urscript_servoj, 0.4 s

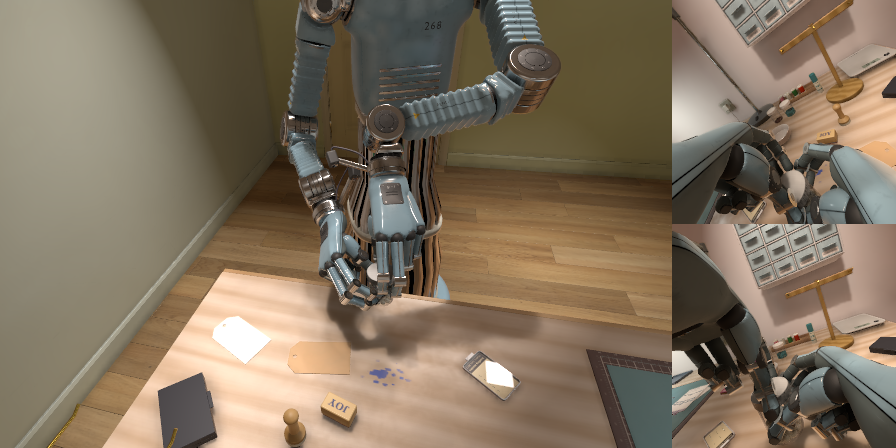R joints -3 16 -4 101 -151 23 -128, 540 -176 101, 38 77 -51, 90 -44 1, 38, tips 15 65 127, 27 118 128, 7 119 128, -10 64 58, -22 62 51. L joints 70 8 -77 79 19 -77 91, 548 -169 136, -4 -6 -100, -100 4 4, 55, tips 16 -54 128, 25 -124 128, 7 -126 127, -9 -63 72, -21 -61 63. Torso joints 431. Camera 1008 -287 591, -80 7 -60, 13 99 -5
servoj([-0.0473, 0.2820, -0.0732, 1.7590, -2.6352, 0.3984, -2.2366]) # right
rq_move(166) # right
set_thumb([0.015, 0.065, 0.127]) # right
set_index([0.027, 0.118, 0.128]) # right
set_middle([0.007, 0.119, 0.128]) # right
set_ring([-0.010, 0.064, 0.058]) # right
set_little([-0.022, 0.062, 0.051]) # right
servoj([1.2137, 0.1395, -1.3388, 1.3734, 0.3265, -1.3518, 1.5878]) # left
rq_move(126) # left
set_thumb([0.016, -0.054, 0.128]) # left
set_index([0.025, -0.124, 0.128]) # left
set_middle([0.007, -0.126, 0.127]) # left
set_ring([-0.009, -0.063, 0.072]) # left
set_little([-0.021, -0.061, 0.063]) # left
set_torso([0.431])

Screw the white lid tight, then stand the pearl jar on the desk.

servoj([-0.0476, 0.2818, -0.0732, 1.7607, -2.6359, 0.3991, -2.2365]) # right
rq_move(201) # right
set_thumb([0.019, 0.089, 0.122]) # right
set_index([0.024, 0.099, 0.125]) # right
set_middle([0.006, 0.100, 0.123]) # right
set_little([-0.021, 0.062, 0.051]) # right
servoj([1.2129, 0.1381, -1.3417, 1.3701, 0.3233, -1.3479, 1.5871]) # left
rq_move(188) # left
set_thumb([0.017, -0.077, 0.126]) # left
set_index([0.024, -0.110, 0.127]) # left
set_middle([0.007, -0.113, 0.125]) # left
set_ring([-0.010, -0.063, 0.065]) # left
set_little([-0.020, -0.061, 0.057]) # left
